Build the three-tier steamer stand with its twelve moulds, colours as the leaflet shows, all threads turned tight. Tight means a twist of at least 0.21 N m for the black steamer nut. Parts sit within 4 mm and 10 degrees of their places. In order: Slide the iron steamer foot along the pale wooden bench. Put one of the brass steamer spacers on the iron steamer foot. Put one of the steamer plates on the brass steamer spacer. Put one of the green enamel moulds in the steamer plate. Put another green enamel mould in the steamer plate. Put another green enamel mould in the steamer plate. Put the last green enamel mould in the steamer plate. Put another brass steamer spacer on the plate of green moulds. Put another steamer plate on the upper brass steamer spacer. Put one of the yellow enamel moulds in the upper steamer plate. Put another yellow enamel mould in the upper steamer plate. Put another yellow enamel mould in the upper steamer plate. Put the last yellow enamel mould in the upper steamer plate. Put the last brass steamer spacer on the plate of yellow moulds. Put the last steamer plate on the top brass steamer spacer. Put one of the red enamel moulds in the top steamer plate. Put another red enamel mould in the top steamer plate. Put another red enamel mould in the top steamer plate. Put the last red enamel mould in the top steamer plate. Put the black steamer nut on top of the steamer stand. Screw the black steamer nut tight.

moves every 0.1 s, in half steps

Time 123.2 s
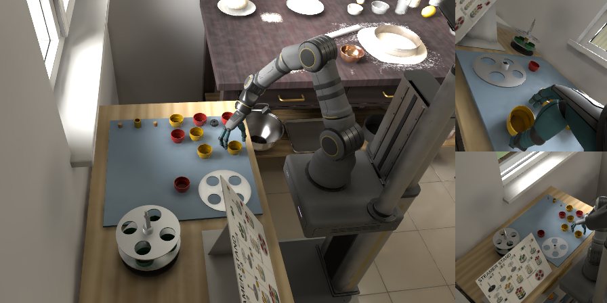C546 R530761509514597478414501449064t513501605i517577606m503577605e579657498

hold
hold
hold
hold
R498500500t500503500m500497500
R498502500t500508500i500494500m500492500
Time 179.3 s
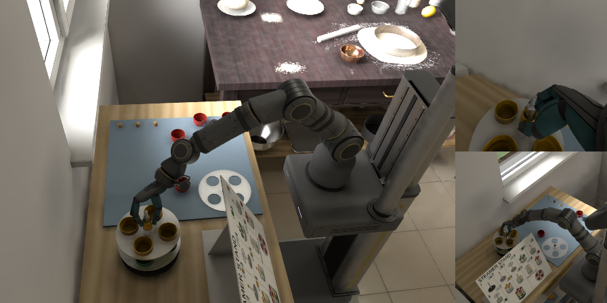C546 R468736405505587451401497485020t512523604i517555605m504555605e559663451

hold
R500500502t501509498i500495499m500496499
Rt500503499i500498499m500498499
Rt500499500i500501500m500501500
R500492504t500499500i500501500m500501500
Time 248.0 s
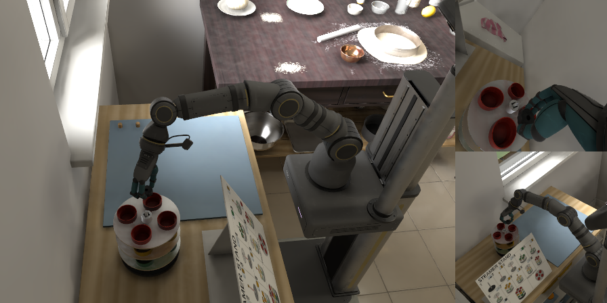C546 R467715415500600501452501412027t512519604i518557605m503558605e553668458

R502504462500500502500
R502504458
R502504462500502504500
R502506466
R502508474t502509498i499495499
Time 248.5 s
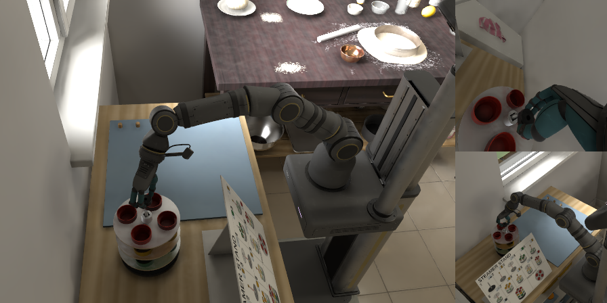C546 R468716408499600501452500412027t512519604i518557605m503558605e553669455

R502512480498500502500
R500514488
R500514494
R500512498
R500510500
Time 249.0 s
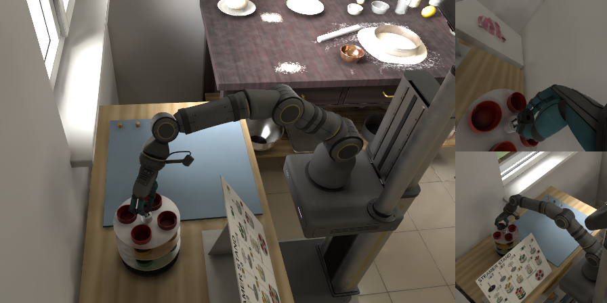C546 R468718404498600500452499412027t513519604i517558605m503558605e553670454

R500508502
R500506502
hold
R500502500
R500502500
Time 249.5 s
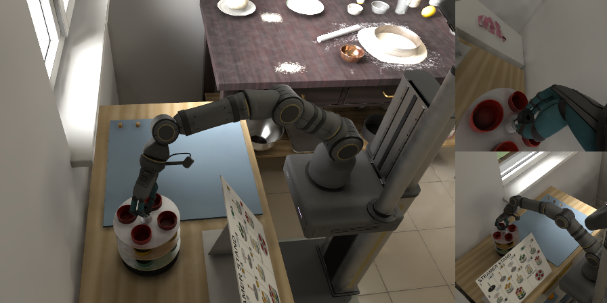C546 R468720404498600500452499413027t513519604i517558605m503558605e553670454

R500502502
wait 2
R500500502
hold
R500502500t500509499i500494499m501497499
hold
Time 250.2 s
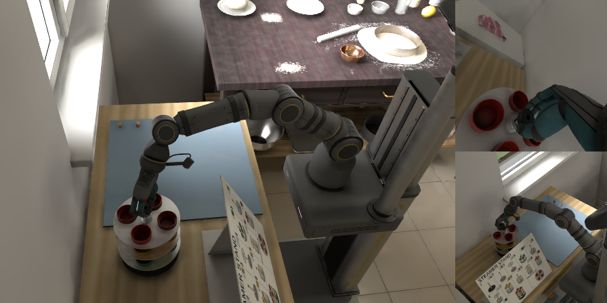C546 R468721404498600500452499413027t513519604i518558605m503558605e553670454

hold
hold
R500498502
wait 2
R500504502
R500508502
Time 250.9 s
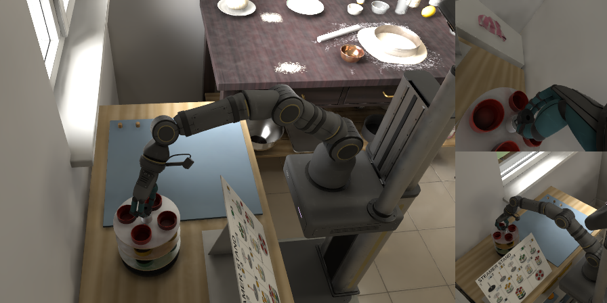C546 R468721404498600500452499412027t513518605i518557605m504558605e553670454

R500512502
R500510502500508500500
R500508500502544500500
R500506500502590500500
R502504500502626500500
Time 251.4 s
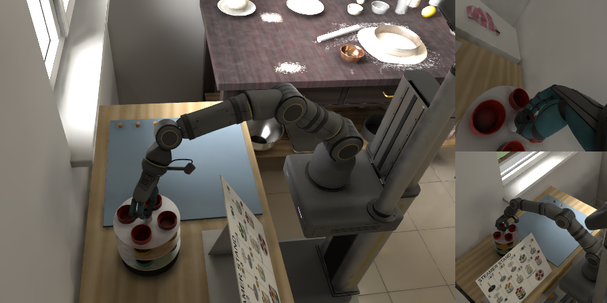C546 R468723404499600501443500418027t512518605i518557605m504558605e555667452

R500502502500646500500
R500500504500652502500t503511497i499493498m500496499
R498498504500648504500t503511497i499492498m500494499
R500496504502612506500t503511497m500493498
R500496502502568506500i499490497
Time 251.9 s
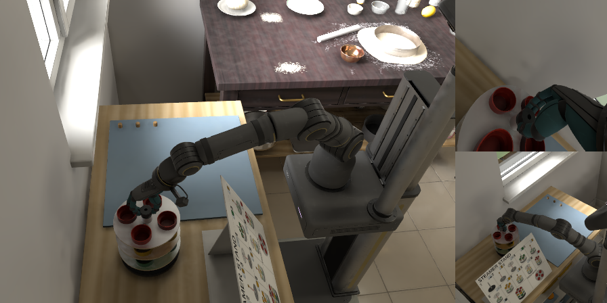C546 R467723404501600502400501502026t513520604i518558605m504559605e566665434

hold
Rt500511498
hold
hold
Rt501508498i500493499m500496499
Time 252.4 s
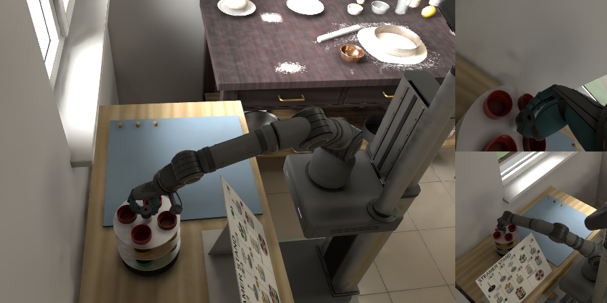C546 R467723404499600502401499515026t513520604i518558605m504559606e567667430

Rt500503500i500498500m500498500
Rt500499500i500501500m500501500
Rt500499500m500501500
Rt500498500i500501500m500502500
Rt500497500i500502500m500502500
Rt500494500i500506500m500505500
Ri500507500m500505500
Rt500496500i500505500
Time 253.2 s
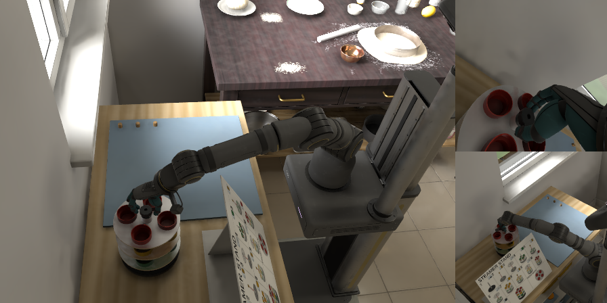C546 R468723404499600503401499515040t513514605i518566606m504566606e567667430

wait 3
R498500504m499500500
R484500508498498498500
R468502508496494498500
R464502498496492498500
R468502486496490498500
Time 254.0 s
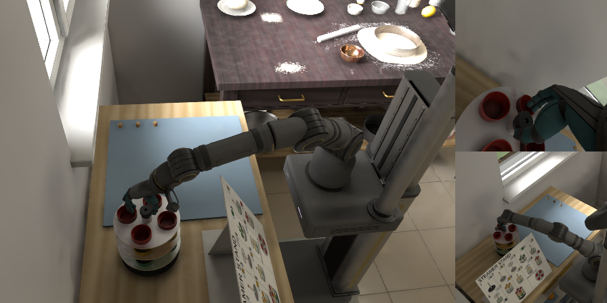C546 R465723405500600501401500513045t513509605i518567605m503567606e564669432

R470500480498490500500
R470502482498490500500t501507500
R468500492498490502500t501510500
R468500506498490500500t500512500
R474500520500490502500t499513500
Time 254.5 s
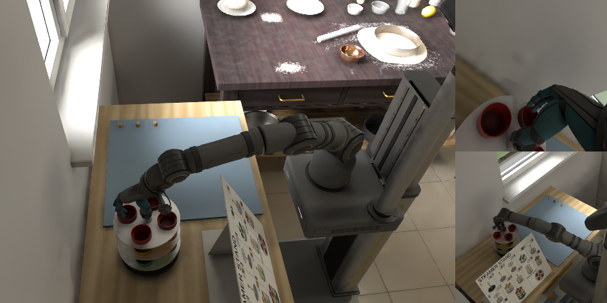C546 R460723401501600500400501507049t515505605i518567605m503567606e558675432

R480500532500490500500t496512499m500500499
R490500538500488500500t493509499
R500500542500488500500t490505499
R512500536500488500500t489498500
R522500526500488500500t491493500
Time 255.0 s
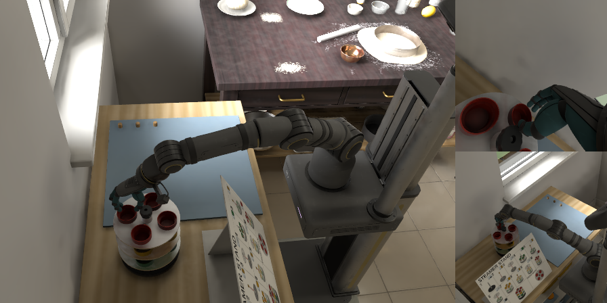C546 R458723407501600500400501500030t512524603i518567605m503567605e558673436

R528500510500488500500t495490501
R530500496500490500500t498489501
R526500484500490500500t501490501
R520500472500490500500t503492501
R512500464500490500500t505494501
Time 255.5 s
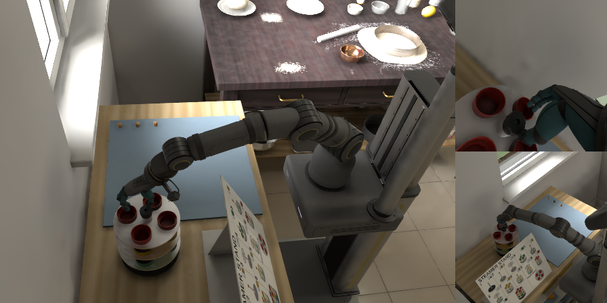C546 R462723407500600500400500493043t505512604i518567605m503567605e562667437

R504500460500490500500t507496501
R492500462500490500500t510500501
R482500468500490500500t511505501
R472500482500490500500t510509500
R468500496500490500500t506512500
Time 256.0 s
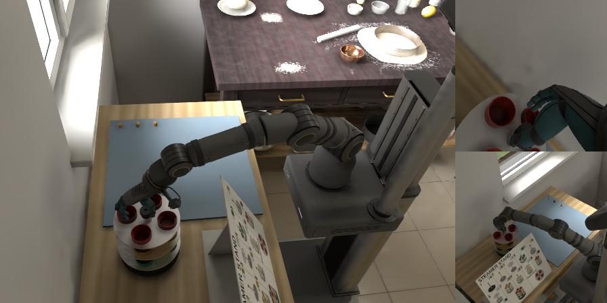C546 R462724400501600501401501486052t515503604i518567605m503567605e559671436

R470500512500490500500t503513499
R474498522498490502500t499512499
R482498524t497510499
hold
R494500516500498500500t493501501
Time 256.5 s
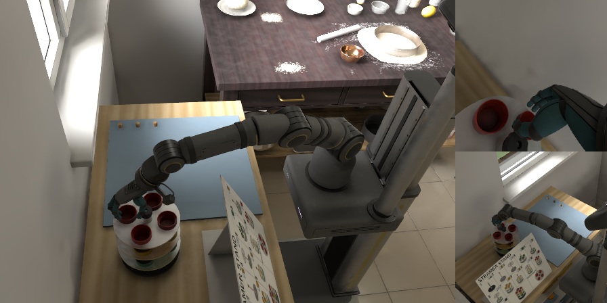C546 R458723402500600500402500481035t522519603i518567605m503567605e556673438

Rt491497501
Rt489495501
Rt488493501
Rt489490501
Rt491488501
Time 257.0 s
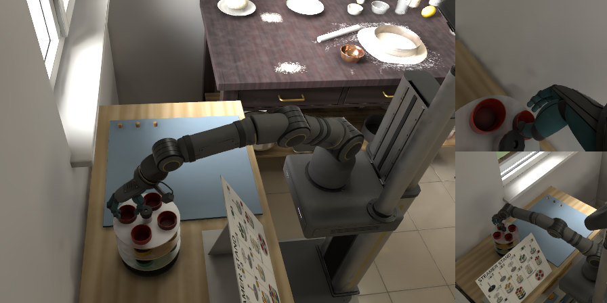C546 R457723403500600500402500481033t514522603i518567605m503567605e556674438

Rt493486501
Rt495485501
R504502506t498484500
R506502514500498500500t500483500
R508502522500494500500t503482500
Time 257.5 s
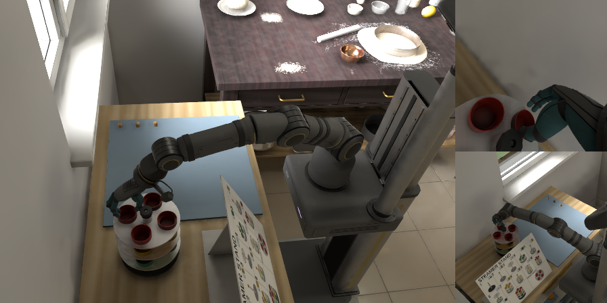C546 R457723403500600500402500480036t506519604i518567605m503567605e556674439

R514502526500492500500t504481500
R522502522500490500500t506482500
R528502510500490500500t508487500
R532500500500490500500t508493500e524470502
R528498488500490500500t507499500e522480496
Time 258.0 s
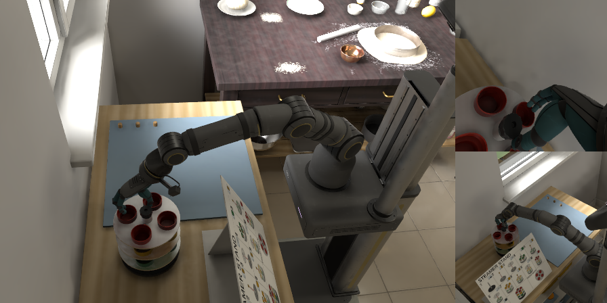C546 R460724407500600500403500474055t511500604i518567605m503567605e559668441

R524498478500490500500t505503500
R516500470500490500500t501509501
R508500466500490498500t499511501
R498500466500490498500t499512500
R486500470500490500500t500513500
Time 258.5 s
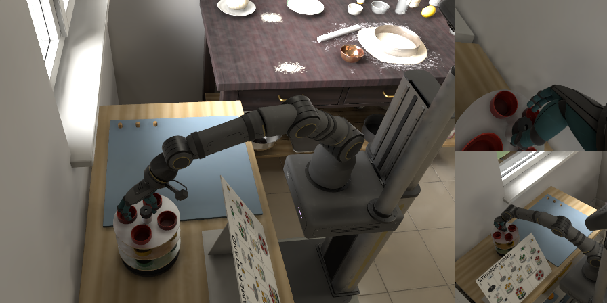C546 R464724401501600501405501468051t512503604i518567605m503567605e560668440

R476500480500490500500t501514500
R470500494498490500500t500515499
R468500510498490500500t498514499
R470500524498490500500t496510499
R476498534500490502500t494505499
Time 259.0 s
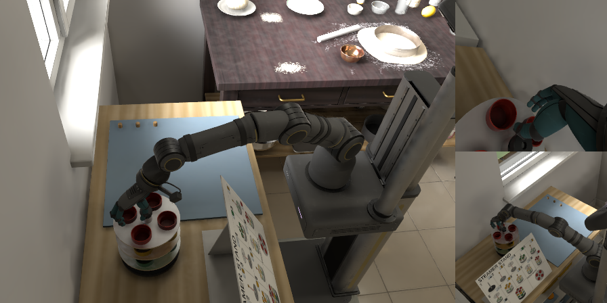C546 R460724399501600500408501462035t518519604i518567605m503567605e555673440

R486500538500490500500t492500500
R498502538500490500500t492496500
R510502534500490500500t493492501
R522502524500490500500t495489501
R528500510500490500500t498488501
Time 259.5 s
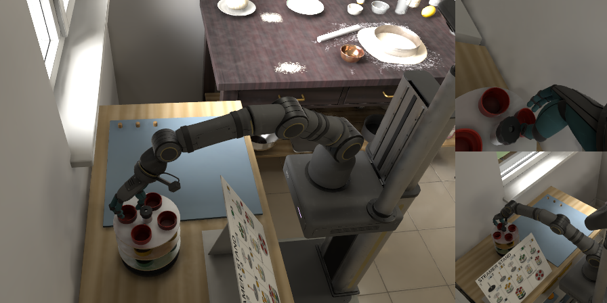C546 R459724405500600500410500456034t508520603i518567605m503567605e555671444

R532500496500490500500t501488501
R532500486500490500500t503490501
R536500492500488500500t506492501
R538500502500490500500t508495501
R530498508t509499501
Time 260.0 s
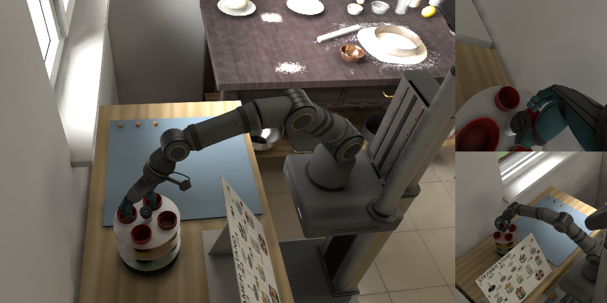C546 R465724404500600500414500450048t510507604i518567605m503567605e559665446

Rt504503500
Rt501505500
Rt499505500
hold
hold
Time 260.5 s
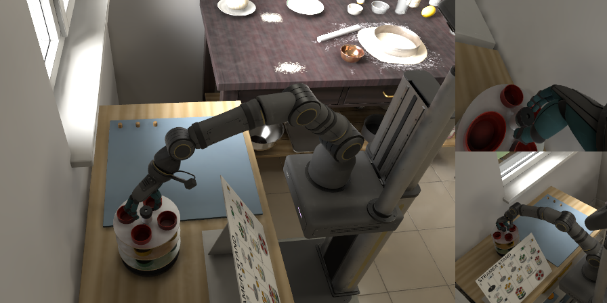C546 R467724405500600501414500449043t513511605i518567605m503567605e561663447

R486500494
R476500484
R478500474
R488498468
R492498468
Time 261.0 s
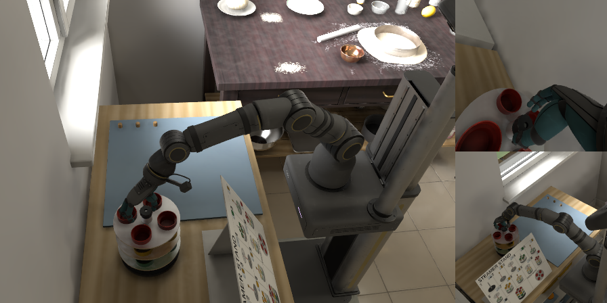C546 R465724402500600501414501449050t511504605i518567605m503567605e558667445

R490500468t502508500
R480500476t502511500
R472500486t501514500
R466500502t499515499
R464500518t496514499
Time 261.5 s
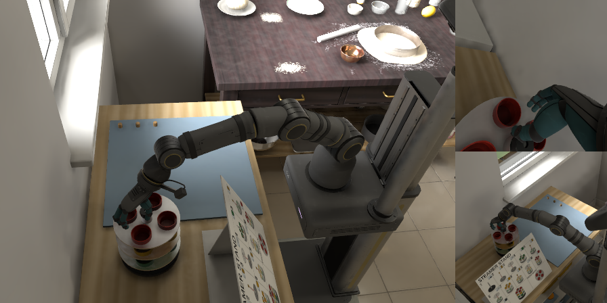C546 R462724397500600501414501449043t518511605i518567605m503567605e555672442

R470500530t494509499
R478500540500498500500t491505499
R492500542t490499500
R504502538t491493500
R518502528t494490501
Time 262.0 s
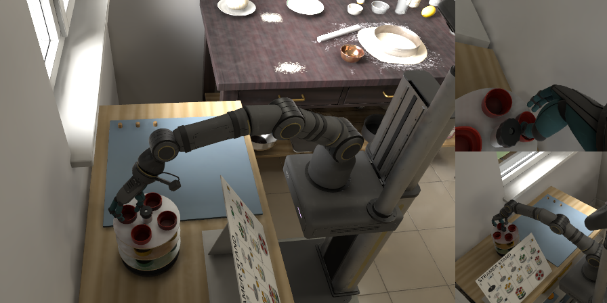C546 R458724404500600501414501448032t509522603i518567605m503567605e553673445

R526500516t498488501
R532500500t501489501
R532500488t503491501
R528500476t505492501
R520498466t507495501
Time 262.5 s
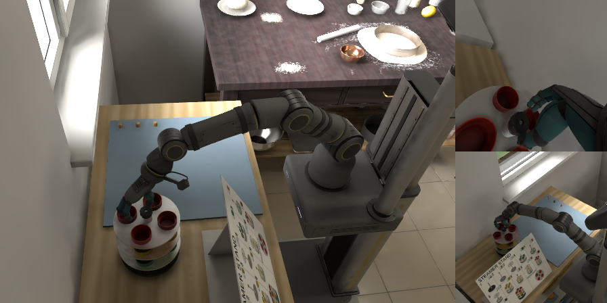C546 R463724403500600501415500448047t505507604i518567605m503567605e557667446

R508500462t510499501
R496498464t511503501
R482500474t510508501
R472500486t506511501
R468500502t502512500
